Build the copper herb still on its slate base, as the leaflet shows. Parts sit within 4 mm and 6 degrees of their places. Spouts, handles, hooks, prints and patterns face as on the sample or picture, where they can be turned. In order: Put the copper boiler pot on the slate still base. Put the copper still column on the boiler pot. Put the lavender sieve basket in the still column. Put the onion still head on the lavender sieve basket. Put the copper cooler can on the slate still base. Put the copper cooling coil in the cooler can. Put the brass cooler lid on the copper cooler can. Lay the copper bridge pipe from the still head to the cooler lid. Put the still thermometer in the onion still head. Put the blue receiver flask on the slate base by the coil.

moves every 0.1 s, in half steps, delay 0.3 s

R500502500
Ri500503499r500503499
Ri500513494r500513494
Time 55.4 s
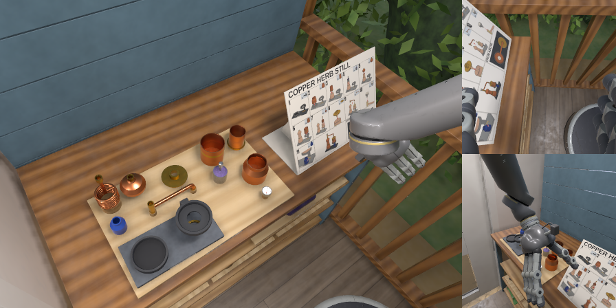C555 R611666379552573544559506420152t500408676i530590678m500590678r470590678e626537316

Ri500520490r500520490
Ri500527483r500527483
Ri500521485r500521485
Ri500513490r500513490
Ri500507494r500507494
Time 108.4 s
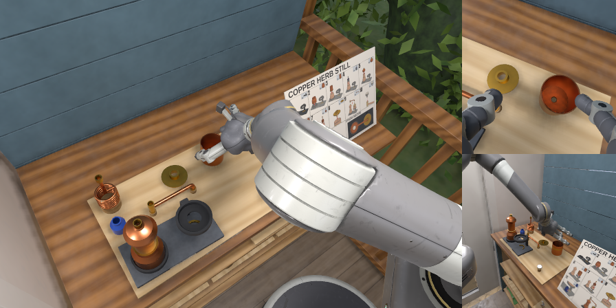C555 R503696402448577537557499582096t500439676i530624657m500559678r470625657e525579302

R496528511
hold
R500504500
hold
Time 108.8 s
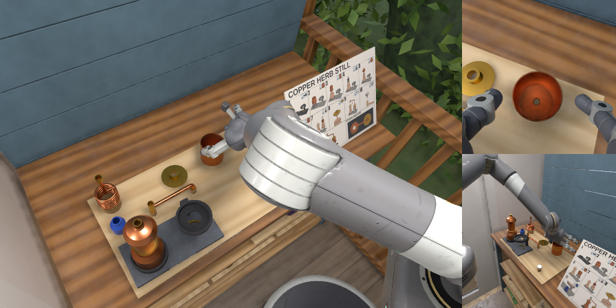C555 R504705409448577538558499582096t500439676i530624657m500559678r470625657e523588310

hold
R498510501
R495520503500502500500
R492526506
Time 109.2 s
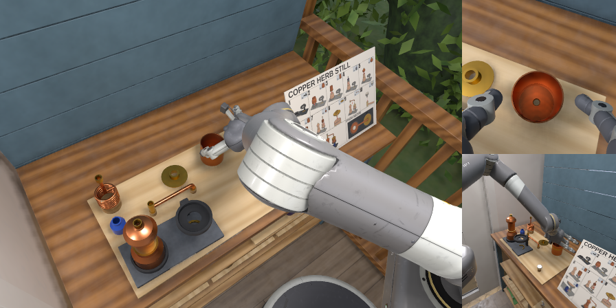C555 R504705409448577538558499581096t500439676i530624657m500559678r470625657e523588310

R491528509
R494526505
R495520503
R498512501
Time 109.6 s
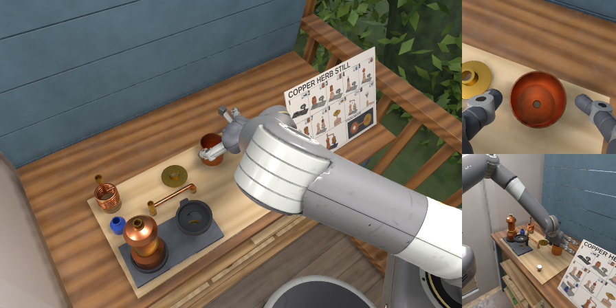C555 R503710410449577538559499581096t500439676i530624657m500559678r470625657e522593311

hold
hold
Rt500505500m500496500
hold
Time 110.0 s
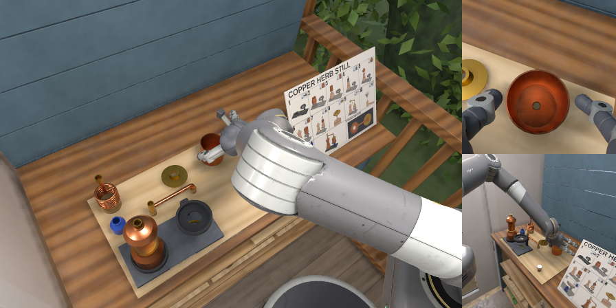C555 R502712411448577538559499581096t500439676i530624657m500559678r470625657e522595312

Rm500495500
Rm500495500
Rm500495500
Rt500502500m500495500
Rt500497500m500495500
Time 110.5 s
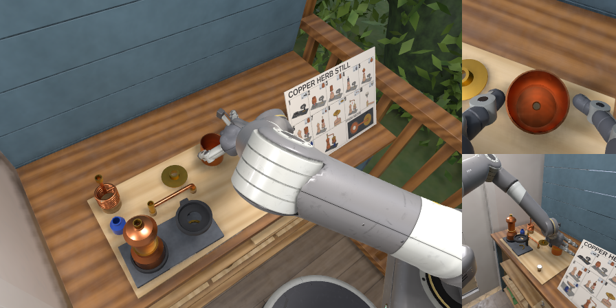C555 R502712411448577538559499581088t500444676i530624657m500554678r470625657e522595311

Rm500495500
Rm500495500
Rm500499500
Rt500505500i500499501m500493499r500498501
